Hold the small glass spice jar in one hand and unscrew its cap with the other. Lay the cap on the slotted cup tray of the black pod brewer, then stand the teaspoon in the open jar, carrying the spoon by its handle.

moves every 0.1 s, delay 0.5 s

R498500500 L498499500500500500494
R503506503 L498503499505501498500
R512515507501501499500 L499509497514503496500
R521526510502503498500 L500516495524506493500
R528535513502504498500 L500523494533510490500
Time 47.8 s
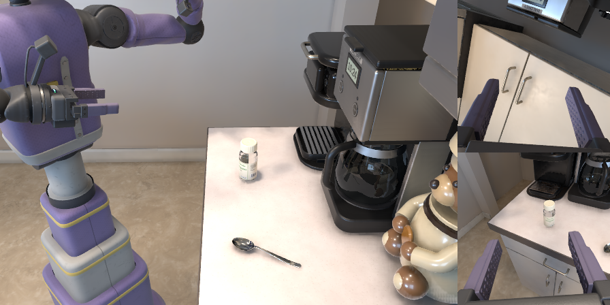C534 R449579410583522552554496416068e370606374 L508537459577519439557522579068e475577514

R531540515502504499500 L499528492539514489500
R532541516501504499500 L499531491542517489500
R532541516501504498500 L500532491543521488500
R532542516502504498500 L500532491542524489500
R532541516502504499500 L500532491541527490500
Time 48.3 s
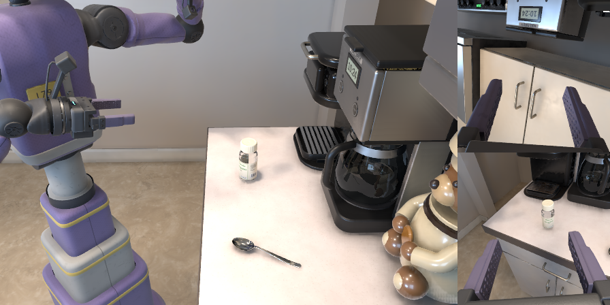C534 R459590414585519550551497414068e373614382 L508544457574532441565488575062e475576514

R532540516502504499500 L500532491540530492500
R528536514502504499500 L499532491537532493500
R523531511501503499500 L499531491535534494500
R517523508500502499500 L499531491534536496500
R511516504500502500500 L499531491532538498500
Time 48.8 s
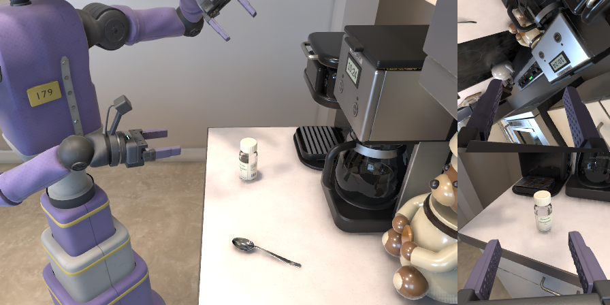C534 R477613423588515544545498411068e381621396 L510563451561562452575435511062e475571515

R506509501 L500531491529541499500
L500531492527542501500e508473480
L499531492525543503500
L499530491522544505500
L500528492518543506500
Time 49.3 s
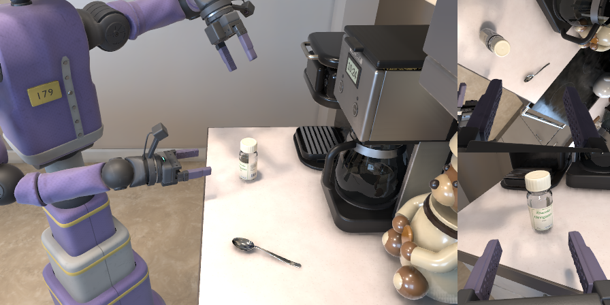C534 R490628429591513540541500409068e391620400 L510581446540586468546451426062e477557513

R498499501 L500526493515539507500
R498499501 L499522494512534506500
L498517495508528506500
L498512496505520505500
L499508498503513503500
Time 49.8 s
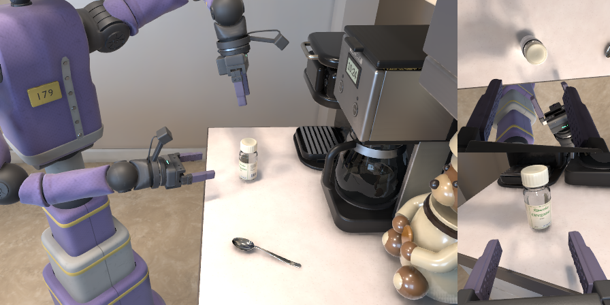C534 R491629429591513540540500409068e392620401 L511599442514598488472492404062e482544499

L499504499502508502500
L498500500
hold
hold
hold
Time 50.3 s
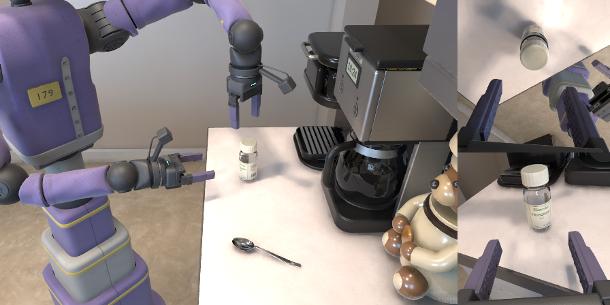C534 R491629429591513540540500409068e392620401 L512608439501600499432500426062e486545487

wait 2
R497497501 L497498501
R496497501501500499500
L497499500
R498498501500500500500
R499498501
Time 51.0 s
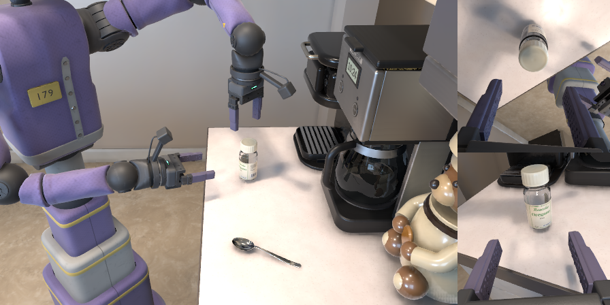C534 R491629429591513540540500409068e392620401 L512608439500600500430500428062e486545487

L498500501
L501510499
L504521496
L504525496
L502523498
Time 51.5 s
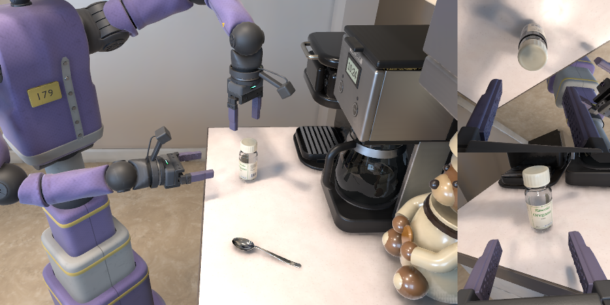C534 R490629429591512540540500409068e391620401 L511608439500600500430500428062e486545487

L500519499
L498514500
L498507501
hold
hold
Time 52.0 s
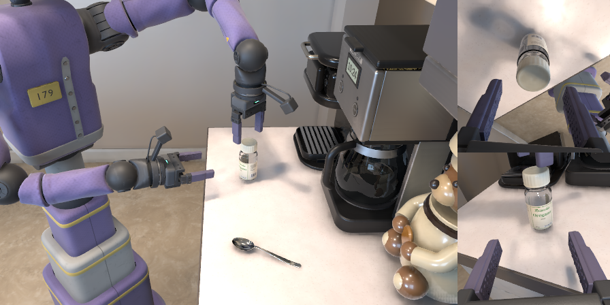C534 R490629429591512540540500409068e391620401 L514618437499600500430500428062e488548482

L498499500500500500460
L498499500500500500460
L498499500500500500460
L498499501500500499460
L498499501500500499461
hold
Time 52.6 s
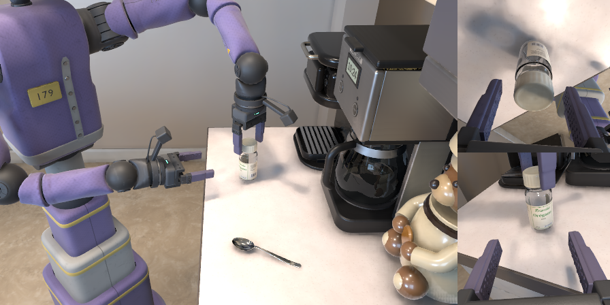C534 R490629429591512540540500409068e391620401 L514623437500600500430500428062e488550481

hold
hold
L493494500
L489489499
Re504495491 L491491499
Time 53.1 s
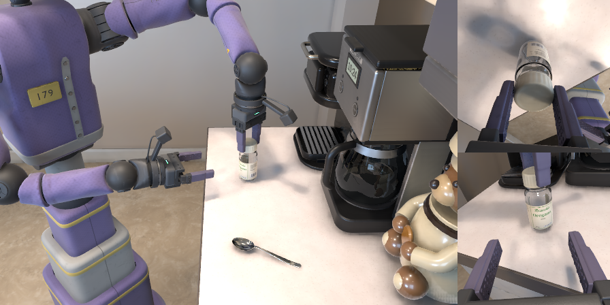C534 R490629429591512540540500409068e391620401 L514623437500600500430500428038e488550482

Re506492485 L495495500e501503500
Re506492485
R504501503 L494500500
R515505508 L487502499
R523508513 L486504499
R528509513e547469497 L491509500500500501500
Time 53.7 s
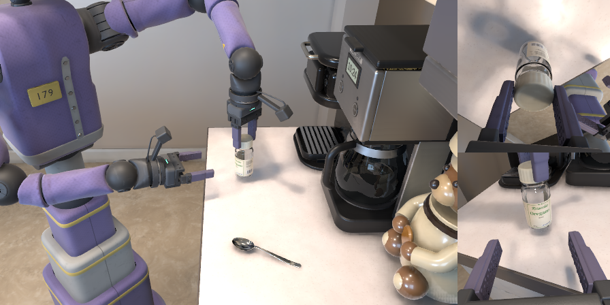C534 R490629429591512540540500409068e392619398 L511620437500600500430500428039e488549483

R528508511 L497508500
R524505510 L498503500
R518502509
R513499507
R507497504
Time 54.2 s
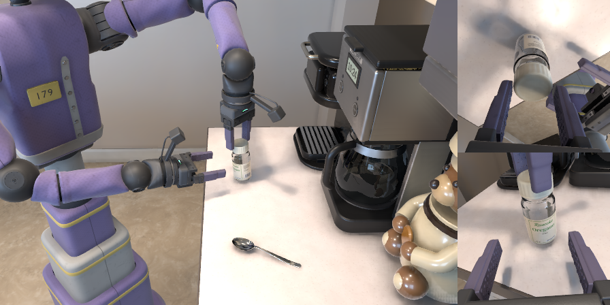C534 R500633434591512540540500408068e407610395 L507622437501600500430500428042e488549483

R501497502
hold
hold
R496498501500500500460
R497498501500500500460
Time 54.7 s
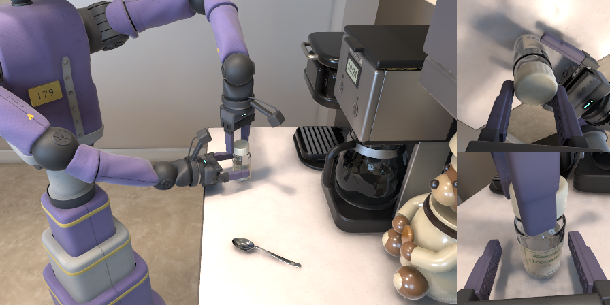C534 R511634438591512540541500409068e421600405 L507623437500600500430500428038e488549483

R497498501500500500460
R496498501500500500460
R496497502500500499490
R496497502499499499490
R496497503499499499490
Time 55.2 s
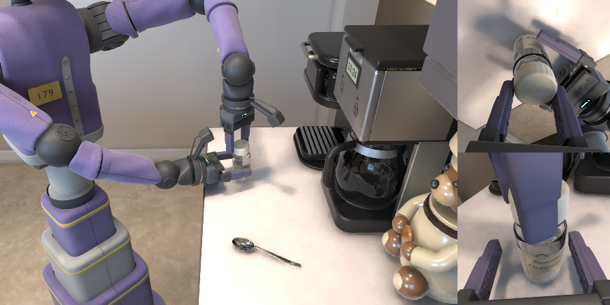C534 R511635438591512540540500408054e421600406 L507623437500600500430500428038e488549483

hold
hold
hold
hold
L498499500500500500500
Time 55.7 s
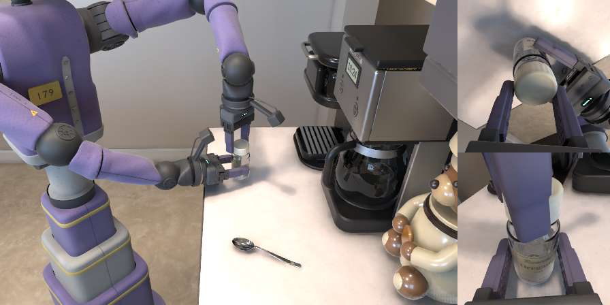C534 R511635437591512540540500408044e421600406 L507623437500600500431500428038e488549483

hold
L498499500
hold
L498499500500500500518
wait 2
R496497500500500500490
R496497500500500501490 L498499500
R496498500499500502490 L500499500
R496499500499500503500 L501499500499501500500
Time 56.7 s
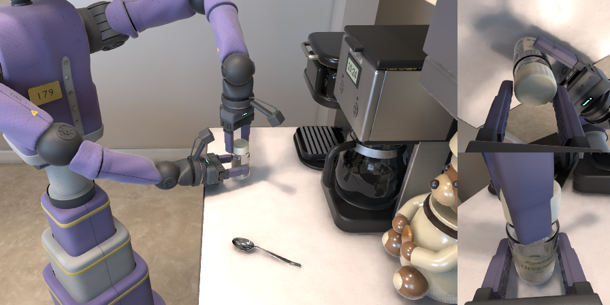C534 R511635438591512540540500409041e421600406 L507623437500600501431501428055e488549483

R497498500499500503500 L501499500
R497498500498500503500 L501499501
R496498501
hold
hold
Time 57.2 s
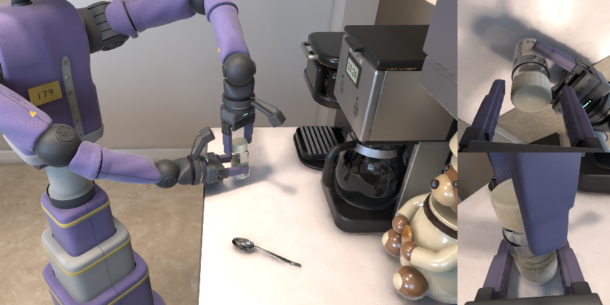C534 R511635438590515540541500409041e421600405 L508623437500600500430500428056e488549483

hold
hold
hold
R495497500
hold
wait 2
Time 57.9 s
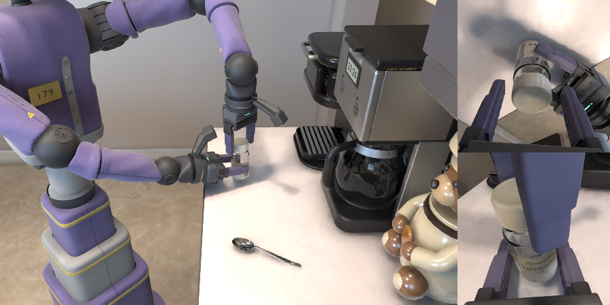C534 R511635438590518540541500409041e421600404 L509623437500600500430500429056e488550483

L498499500500500500460
L498499500500500500460
L498499501500500500460
L498499501500500500460
L498499500500500500490
L498499500500500500490
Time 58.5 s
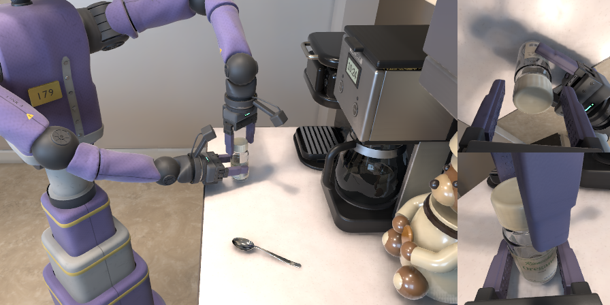C534 R511635438590518540541500409041e420600403 L509623437500600500430500429056e488550483

L498499500500495499490
L497499501500484500500
L498499501500470500500e499493492
L498499501500456500500
L498498500500448500500
L498499500501446500500
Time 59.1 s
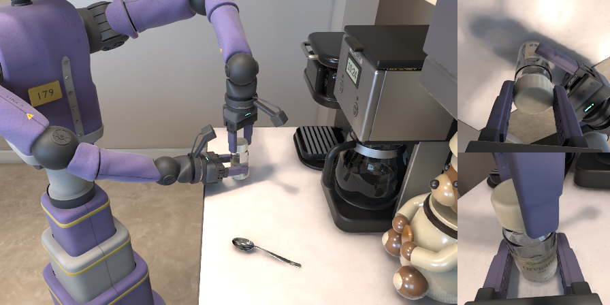C534 R511635438590518540541500409041e420600403 L509623437500600500431500428038e488550483

L498499501501446500500
L498499501501446500500e500499494
L498498500501446501500
L497499500500447501500
L497498500500447501500
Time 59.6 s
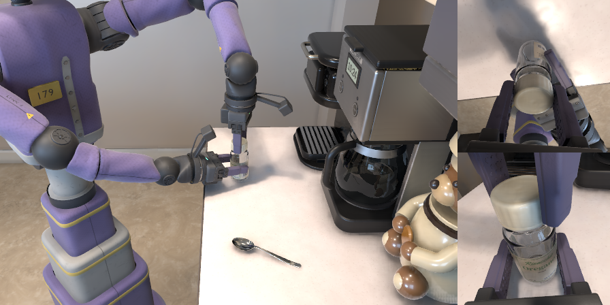C534 R511635438590518540541500409041e420600403 L509623437500600499495499400038e487545480

L497498500501446501500
L497498500501446501500
L497498500500447501500e501502496
L498498500500447501500e502505501
L498498500500446502500e502505500
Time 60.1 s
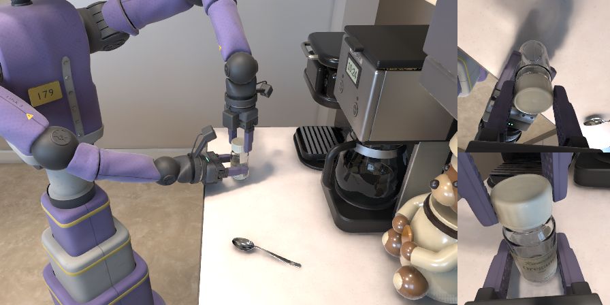C534 R511635438590519540541501409041e420600403 L509623437501600499582499443038e486542478

L498498500500446502500e502505498
L497498499500446501500e501503497
L497498499500446501500e502504499
L498498499499447501500
L498498500499447501500e501502498
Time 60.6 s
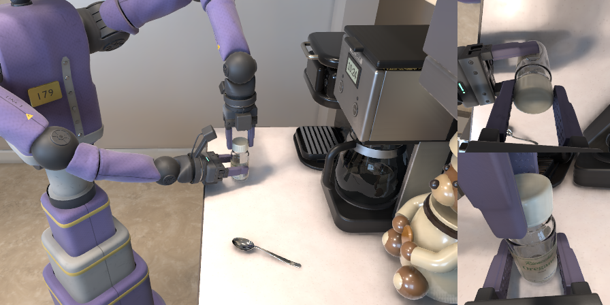C534 R511635438590519540540501409041e420600403 L509622437501600500591499540038e485541477

L498498500499446500500e501503500
L498498500499446500500e502504500
L498498500499446501500e502504500
L498497500499447500500e501503499
L498496500499447500500e501503501
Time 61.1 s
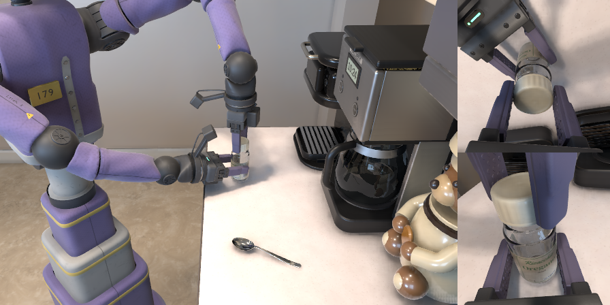C534 R511635438590519540541500409041e420600403 L509622437500600500513500599038e485540476

L498495500499450500500e500500500
L498495500500459500500e499498496
L498497500500471500500
L498498500500486500500
hold
